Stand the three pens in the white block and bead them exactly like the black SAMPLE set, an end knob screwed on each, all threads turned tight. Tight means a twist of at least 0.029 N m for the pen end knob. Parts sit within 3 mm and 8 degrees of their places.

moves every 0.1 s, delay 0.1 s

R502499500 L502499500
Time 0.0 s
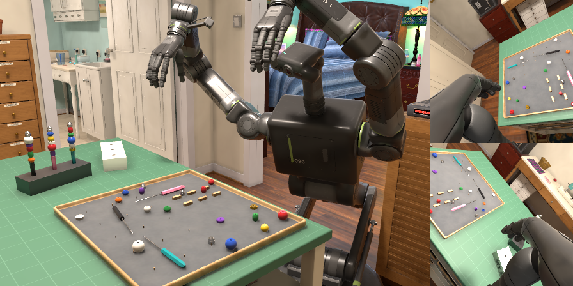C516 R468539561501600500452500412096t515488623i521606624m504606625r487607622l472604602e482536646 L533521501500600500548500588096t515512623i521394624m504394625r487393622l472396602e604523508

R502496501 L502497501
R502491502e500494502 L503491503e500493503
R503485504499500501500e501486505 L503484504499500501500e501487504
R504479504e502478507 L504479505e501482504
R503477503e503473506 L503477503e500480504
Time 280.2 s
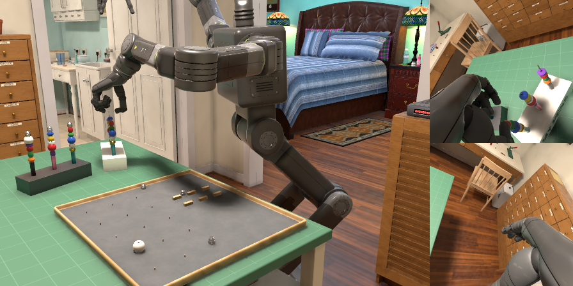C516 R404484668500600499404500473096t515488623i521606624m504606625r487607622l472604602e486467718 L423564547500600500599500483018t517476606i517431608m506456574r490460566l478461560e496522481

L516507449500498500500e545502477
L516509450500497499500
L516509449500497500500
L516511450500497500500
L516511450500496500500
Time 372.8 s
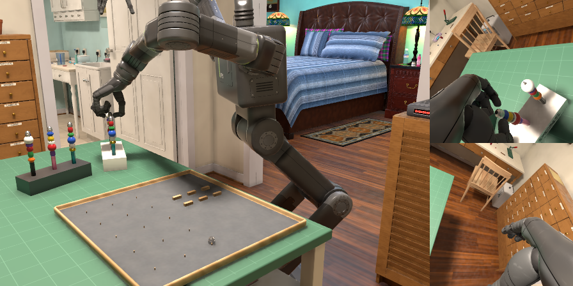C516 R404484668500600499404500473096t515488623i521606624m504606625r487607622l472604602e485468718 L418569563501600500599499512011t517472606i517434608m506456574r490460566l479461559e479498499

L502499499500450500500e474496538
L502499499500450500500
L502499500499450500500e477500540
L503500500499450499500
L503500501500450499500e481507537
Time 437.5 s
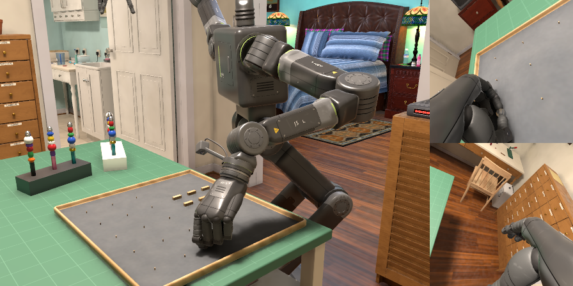C516 R405484668500600499404499473096t515488623i521606624m504606625r487607622l472604602e486467718 L501604431500600500556500583001t518466606i519442607m507457569r490460562l479461556e583539486

Lt500495498m500500497r500500497
Lm500500497r500500497l500500498
Lm500500497
L500496501
L499490501m500499498r500499498l500499499
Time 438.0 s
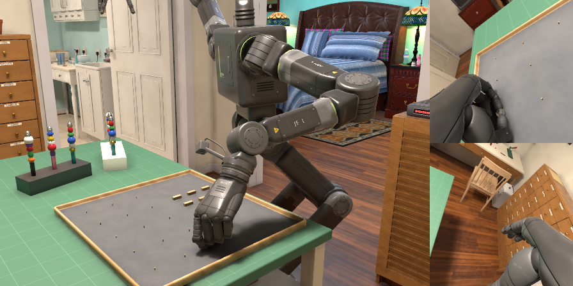C516 R405484668500600499404499473096t515488623i521606624m504606625r487607622l472604602e486467718 L501603431500600500556500583001t518466606i518442608m507457565r490460558l479461553e583539486

L497482504e502502502
L493476509
L486474523500499500500i501506497m500499499r499499499l500499499
L478476538e496498497
L474478545500499499500e492498494
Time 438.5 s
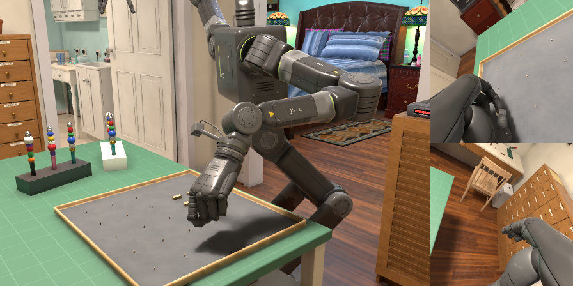C516 R405484668500600499404499473096t515488623i521606624m504606625r487607622l472604602e486467718 L496592440500600500556500583002t517466606i518442608m507455563r490459557l478459551e584539486

L473480546500498499500r500498499l500499499e487495490
L473482547e482488486
L472481547500498500500e477478482
L473482547e470474481
L473484548501498500500e463472480
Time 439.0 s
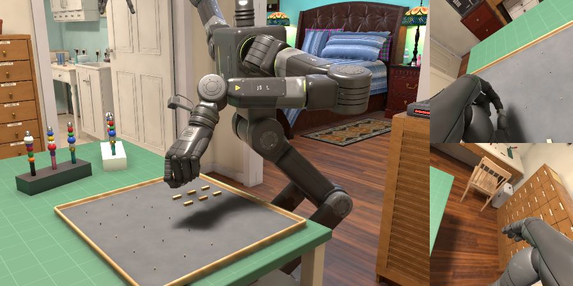C516 R405484668500600499404499473096t515488623i521606624m504606625r487607622l472604602e486467718 L481582464500600499553501585002t517466606i518442608m507455563r490457556l478458551e573531479

L473485548
L473486549501498499500
L472483547
L473485547500498500500e439470492
L473486547500498500500e435468499
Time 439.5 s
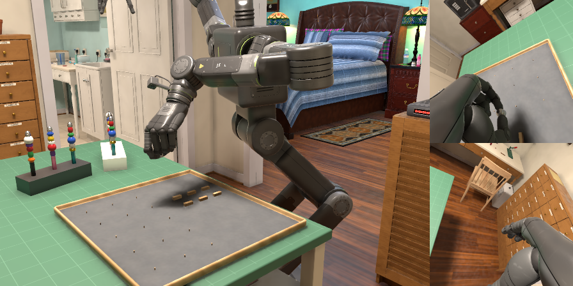C516 R405484668500600499404499473096t515488623i521606624m504606625r487607622l472604602e486467718 L467574489500600499550500587002t517466606i518442608m507455563r490457556l478458550e546517470

L473486548501498500500e433468505
L474486548501498499500e433473512
L473486548500498500500e434475518
L473487548500498500500e436471526
L473487547501498500500e441474532
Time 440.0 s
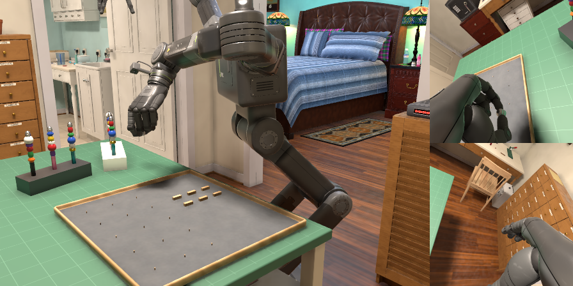C516 R404484668500600499404500473096t515488623i521606624m504606625r487607622l472604602e486467718 L452568514500600499546500589002t517466606i518442608m507455563r490457556l478458550e511501476

L473487548501498500500e446479534
L474488549500498500500e448486538
L474490548500498500500e453489540
L474489548501498500500e458491542
L474491548e463493543
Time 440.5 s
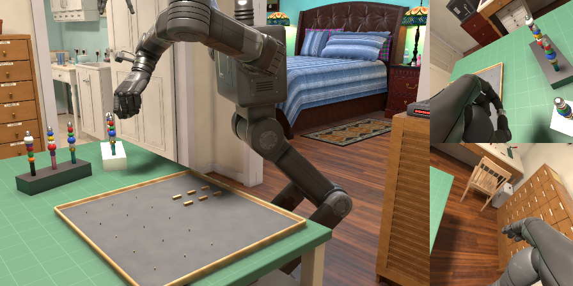C516 R404484669500600499404499473096t515488623i521606624m504606625r487607622l472604602e486467718 L436562539501600500542500591002t517466606i518442608m507455563r490457556l478458550e484493496

L474492548500499500500
L474493548500498500500e470493549
L474494548e475488554
L474497548501499501500e478494553
L475500546501499501500
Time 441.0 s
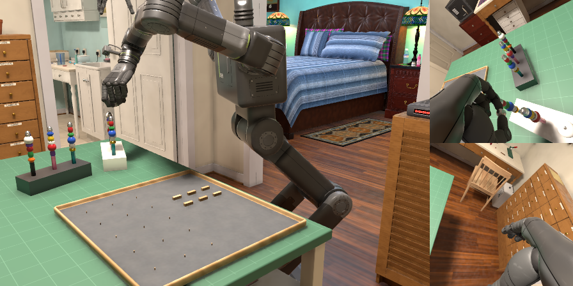C516 R404484669500600499404500473096t515488623i521606624m504606625r487607622l472604602e486467718 L421559565501600500540500592002t517466606i518442608m507455563r490457556l478458550e468489522

L480507537
L485511527500499501500
L491509515
L496505507
hold
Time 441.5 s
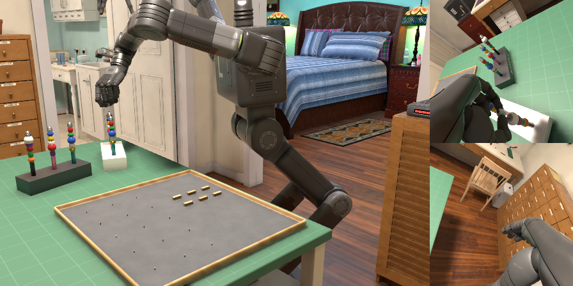C516 R404484669500600499404500473096t515488623i521606624m504606625r487607622l472604602e486467718 L413563578501600500539500592002t517466606i518442608m507455563r490457556l478458550e461494536

L501500500
Lt501496499i501507496
hold
hold
hold
